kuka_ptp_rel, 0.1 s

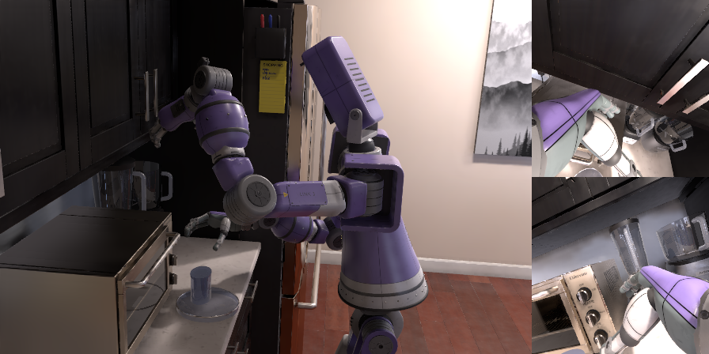R joints 12 23 -25 123 9 -36 71, 455 -20 160, 42 78 -46, 90 -29 34, 89, tips 15 -5 124, 21 99 125, 4 98 125, -12 100 122. L joints 97 39 -34 95 78 -99 91, 485 131 517, 9 -78 -62, -91 -32 27, 96, tips 15 12 123, 21 -106 124, 4 -106 125, -13 -107 122. Torso joints 537. Camera 89 1571 796, 11 -96 -26, -99 -12 3

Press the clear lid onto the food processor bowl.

R: PTP_REL {A1 -1.02, A2 0.12, A3 -1.58, A4 -2.39, A5 1.82, A6 5.25, A7 0.13}
R: GRIP(88.2)
